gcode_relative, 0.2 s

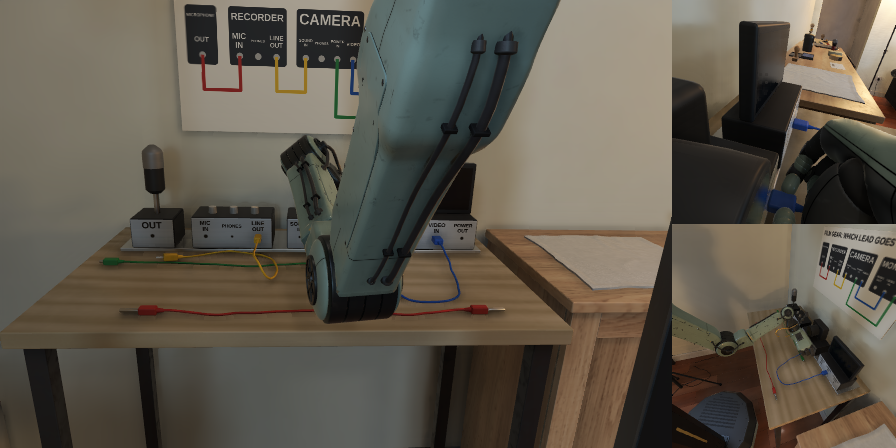R 309 -626 829, 13 -43 -89, -95 -33 2, 6, tips 20 38 128, 24 72 131, 8 54 76, -13 52 67. Base. Camera 60 289 1163, 32 -90 -30, -94 -34 3

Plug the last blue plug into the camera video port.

G91 G1 X-0.1 Y2.1 Z0.0 A0.2 B-0.1 C-0.1 S0.0
